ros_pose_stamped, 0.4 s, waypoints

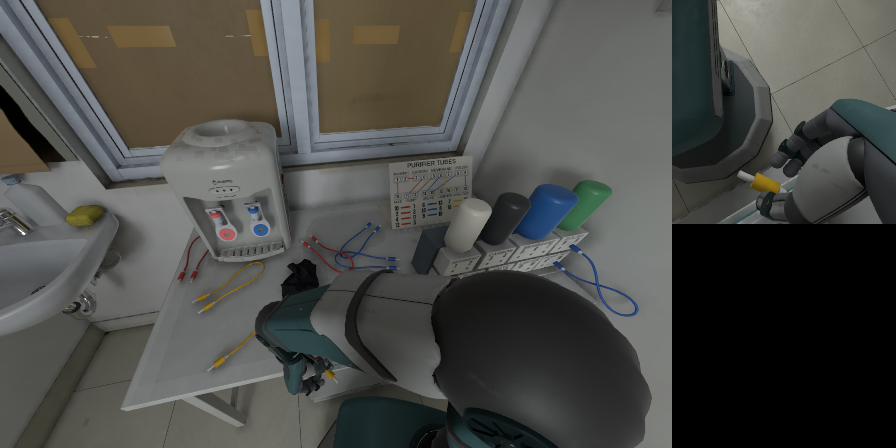R 176 251 772, 36 -59 -73, -59 46 -66, 26, tips 15 28 124, 21 67 125, 4 69 125. Base. Camera 22 190 1397, 73 15 -66, 20 -98 0
pose: {position: {x: 0.1760, y: 0.2513, z: 0.7722}, orientation: {x: -0.371, y: 0.852, z: -0.367, w: 0.051}}
gripper: {position: 0.0256}
thumb: {thumb_x: 0.0152, thumb_y: 0.0276, thumb_z: 0.1235}
index: {index_x: 0.0211, index_y: 0.0672, index_z: 0.1248}
middle: {middle_x: 0.0041, middle_y: 0.0692, middle_z: 0.1247}
base: {forward: 0.0000, left: 0.0000, turn_left: 0.000}

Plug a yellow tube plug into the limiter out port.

pose: {position: {x: 0.1846, y: 0.2490, z: 0.7602}, orientation: {x: -0.356, y: 0.858, z: -0.369, w: 0.043}}
gripper: {position: 0.0287}
thumb: {thumb_x: 0.0148, thumb_y: 0.0247, thumb_z: 0.1243}
index: {index_x: 0.0210, index_y: 0.0693, index_z: 0.1253}
middle: {middle_x: 0.0041, middle_y: 0.0687, middle_z: 0.1244}
